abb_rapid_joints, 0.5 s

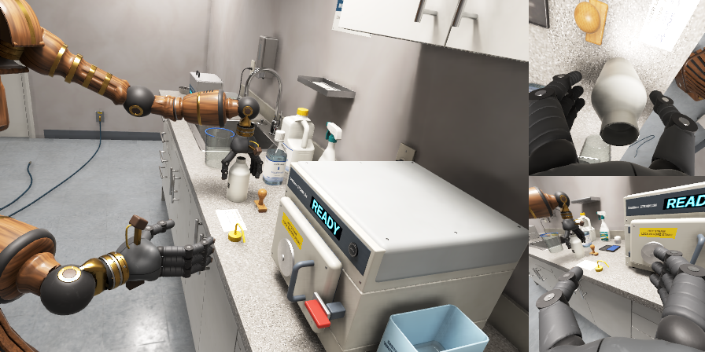R joints 52 -10 27 87 -67 -12, 748 110 184, 24 97 -2, 97 -24 0, 104, tips 0 -61 145, 23 60 146, 0 60 147, -23 59 147. L joints 47 40 44 26 -98 30, 593 635 98, 1 0 -100, -55 -84 0, 100, tips 0 60 145, 23 -58 146, 0 -58 147, -23 -58 147. Torso joints 874. Camera 1107 -411 626, -34 85 -41, 89 43 14
T_ROB_R: MoveAbsJ [51.9,-10.3,26.6,87.2,-66.8,-11.6], vmax, fine, tool0;
T_ROB_R: g_MoveTo 103.6;
T_ROB_R: Set_thumb [0.0,-61.3,144.9];
T_ROB_R: Set_index [23.0,59.9,146.5];
T_ROB_R: Set_middle [0.0,60.0,147.0];
T_ROB_R: Set_ring [-23.0,59.4,146.7];
T_ROB_L: MoveAbsJ [47.2,39.6,44.5,26.0,-97.7,29.5], vmax, fine, tool0;
T_ROB_L: g_MoveTo 99.9;
T_ROB_L: Set_thumb [0.0,59.6,145.0];
T_ROB_L: Set_index [23.0,-57.6,146.5];
T_ROB_L: Set_middle [0.0,-57.9,146.9];
T_ROB_L: Set_ring [-23.0,-57.9,146.7];
Set_torso [874.3];

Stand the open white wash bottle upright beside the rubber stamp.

T_ROB_R: MoveAbsJ [50.9,-10.4,28.7,86.5,-66.9,-10.5], vmax, fine, tool0;
T_ROB_R: g_MoveTo 104.1;
T_ROB_R: Set_thumb [0.0,-62.2,145.3];
T_ROB_R: Set_index [23.0,59.7,146.0];
T_ROB_R: Set_middle [0.0,59.6,146.5];
T_ROB_R: Set_ring [-23.0,59.2,146.3];
T_ROB_L: MoveAbsJ [47.9,41.0,48.7,26.9,-102.5,30.6], vmax, fine, tool0;
T_ROB_L: g_MoveTo 100.3;
T_ROB_L: Set_thumb [0.0,59.5,145.0];
T_ROB_L: Set_index [23.0,-58.4,146.3];
T_ROB_L: Set_middle [0.0,-58.6,146.8];
T_ROB_L: Set_ring [-23.0,-58.3,146.6];
